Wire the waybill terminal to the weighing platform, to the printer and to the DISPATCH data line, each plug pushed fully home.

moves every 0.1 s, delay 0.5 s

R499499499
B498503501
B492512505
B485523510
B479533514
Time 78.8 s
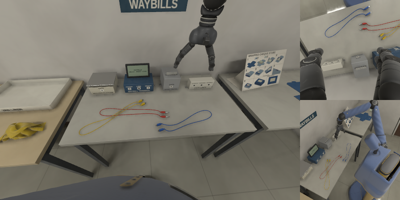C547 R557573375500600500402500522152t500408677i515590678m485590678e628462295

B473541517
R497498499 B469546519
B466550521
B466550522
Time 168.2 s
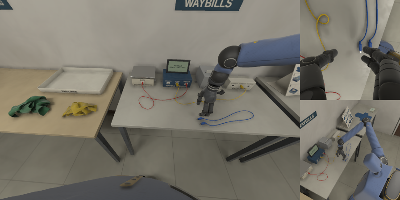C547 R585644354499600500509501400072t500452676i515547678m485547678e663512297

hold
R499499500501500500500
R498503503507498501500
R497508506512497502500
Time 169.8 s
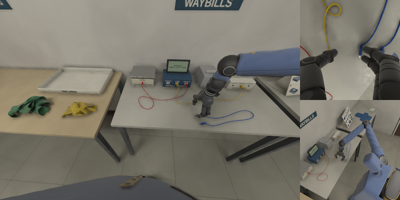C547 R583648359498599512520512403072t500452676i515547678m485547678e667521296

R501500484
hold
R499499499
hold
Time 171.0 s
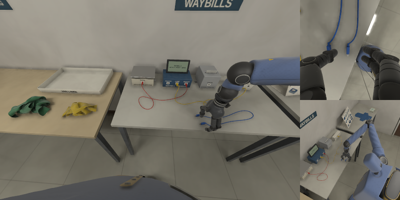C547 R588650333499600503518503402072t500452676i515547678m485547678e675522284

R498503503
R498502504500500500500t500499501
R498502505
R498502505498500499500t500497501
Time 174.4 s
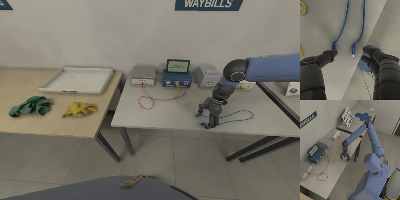C547 R586649340500600500519500402073t500452677i515547678m485547678e670520291

R502512488e506509492
R499508499
R498504503499500500500
R498504504499500500500
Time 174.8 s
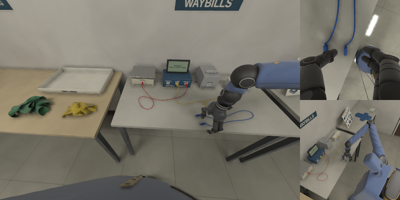C547 R590650329499600506520506402073t500452677i515547678m485547678e680524276

R499504504
R498503505t500501500
R498503505497500499500
R498504505496500499500
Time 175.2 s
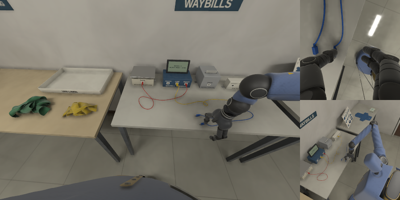C547 R592653325498600509520509402072t500452676i515547678m485547678e681526274

R498504505496500499500t500499501
R498504504495500499500
R498504502494501499500t500502501
R496500496495508499500
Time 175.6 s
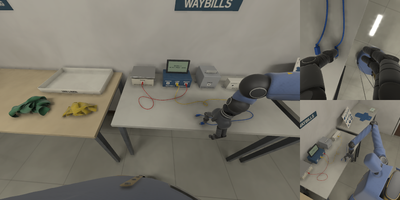C547 R591653327498599510520510403071t500453676i515547678m485547678e680526276

R495500487497514499500
R495501483498516499500t500501500e500501501
R496501484499516499500e501501499
R497500491502510500500t500504500e502503495
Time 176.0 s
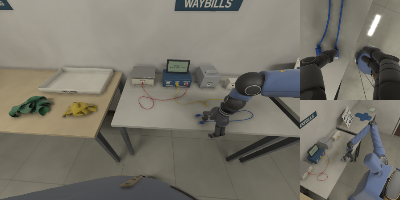C547 R591654329498600505520505402072t500452677i515547678m485547678e678526280

R497497499504504500500t500505500
R497491507
R496485514498500500500
R496486522495500500500t500499500
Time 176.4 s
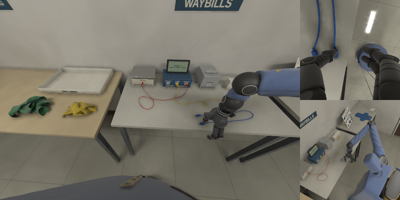C547 R589654324500600503500503400075t500449677i515547678m485547678e677525281

R496492525494500500500
R496496517496500500500
hold
hold
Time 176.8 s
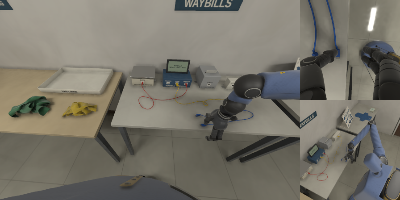C547 R588652325500600507494507400071t500453677i515547678m485547678e676523282

R500499498
hold
hold
R500501500500498500500t500506490i500492487m500492487
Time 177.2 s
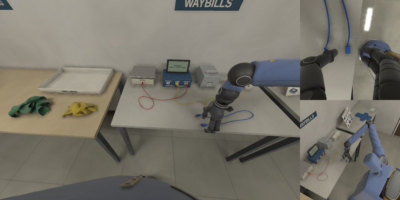C547 R587649333500600499494499400072t500452677i515547678m485547678e673521287

R501504501500497501500t500510485i500488482m500488482
R502505501500497501500t500511484i500489485m500489485
R502505501500496501500t500509490i500490493m500490493e502504497
R501505501500496501500i500490498m500490498
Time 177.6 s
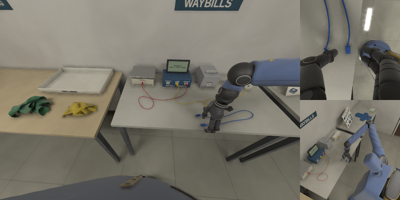C547 R587649333500600500494500400072t500452677i515547678m485547678e673521287

R501504501500497501500t500503499i500495500m500494500
R502504501500497500500t500503500i500496500m500496500
R502505501501497500500t500506500
R500509500t500503498i500495498m500495498
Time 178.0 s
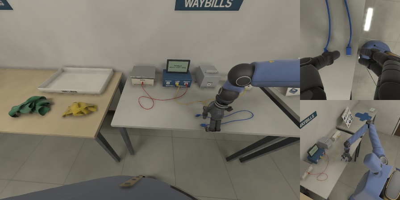C547 R588651334499600500498500400047t500464661i515533661m485533661e674523286

R499513499500499500500t500503500i500499500m500499500
R499513500t500503499i500497499m500497499
R499510500t500508497i500494498m500494498
R499506499t500500501i500501501m500502501
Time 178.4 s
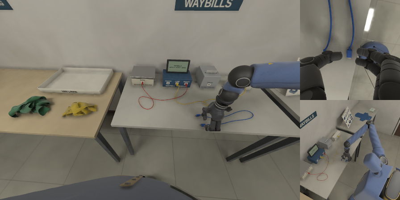C547 R589654335498600499504500400033t500470659i515526660m485525660e675524285

Rm500504501
R499500499i500505502
Ri500505502
R499501499t500497502m500503501
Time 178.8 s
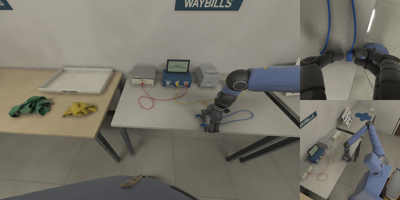C547 R590660335498600499505500400025t500475657i515522659m485522659e675528287

Ri500505502
Rt500504501i500498501m500497501
Ri500497501m500496501
R499500499i500496501
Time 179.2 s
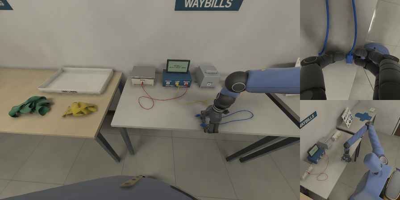C547 R590661335498600500505500400026t500475658i515523659m485524659e675529287

Rt500503500i500496500m500495500
Rt500503500i500496500m500495500
Ri500496500m500495500
Rt500503501i500496501m500495501
Rt500498500i500496500m500501500
Ri500496500
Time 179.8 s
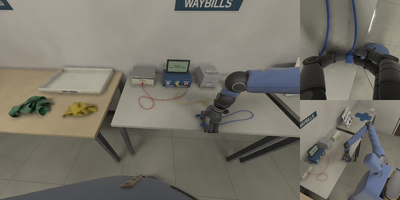C547 R590660335498600500505500400019t500479658i515520660m485521660e675529287

Ri500495500
hold
R499500499t500499501i500496501
Ri500496501
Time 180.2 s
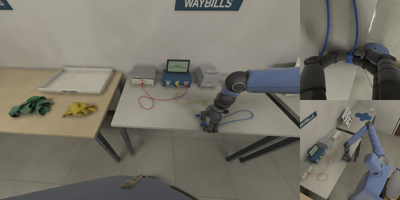C547 R590660335498600500505500400012t500481659i515516660m485516660e675529287

Ri500496501
Ri500495500
Ri500495500
Ri500495500
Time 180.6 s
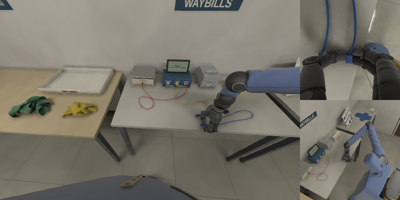C547 R590660335498600500505500400013t500479658i515511659m485518660e675529287

Rt500506498i500497498m500496498
Rt500513494i500493495m500491496
Rt500519490i500488492m500486493
Rt500518490i500486492m500486493
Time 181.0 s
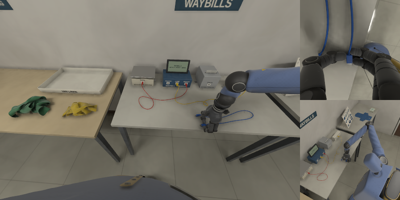C547 R590660335498600500505500400012t500479658i515508660m485518660e675529287

hold
hold
hold
R499499499
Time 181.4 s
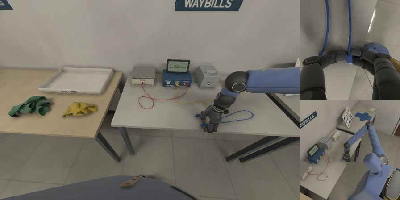C547 R590660335498600500505500400009t500480658i515507659m485517659e675529287

hold
R499498499
R499491499e502495495
R499482500e502490493
R501471505e503486490
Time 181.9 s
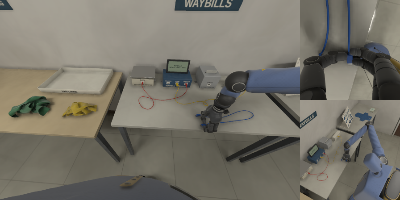C547 R590660335498600500505500400008t500482658i515507659m485517659e675529287

R504465511500501500500e502482489
R509464521500505500500e500482491
R514468531499511500500e498487496
R518480539499520500500e497494502
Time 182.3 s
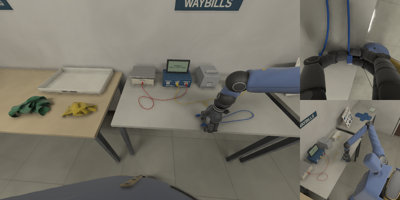C547 R590658335498600500505500400008t500482658i515507660m485517659e675526286

R520490544499527499500e495499509
R521496544500530499500e494504512
R521499545500532499500e494506514
R521499545500532500500e493506515
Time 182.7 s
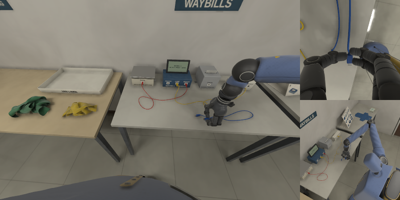C547 R593644342497600500500500400008t500482658i515507660m485517659e675518283

R520499544500531500500
R520499544501531499500
R521499545501532499500
R521500544500532499500e488509521
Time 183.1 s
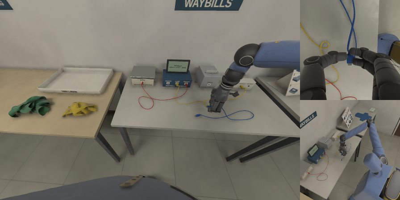C547 R603640361497600499460498409008t500482658i515507660m485517659e672518288

R521500544500531499500e486509523
R520504544501530499500e486512523
R519509542501528500500e485516524
R517516539501524500500e484519525
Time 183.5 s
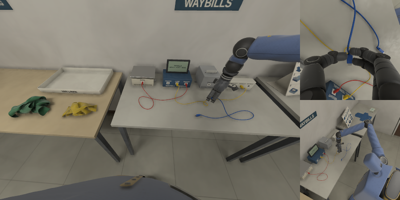C547 R612640382496600500421497438008t500482658i515507660m485517659e668522295

R513519534501518499500
R506514527501509499500
R501506520
R500501510
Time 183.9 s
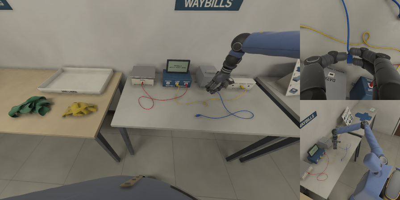C547 R621641399496600500403496476008t500482658i515507660m485517659e663524303

R499499502
R499499499501500499500
hold
hold
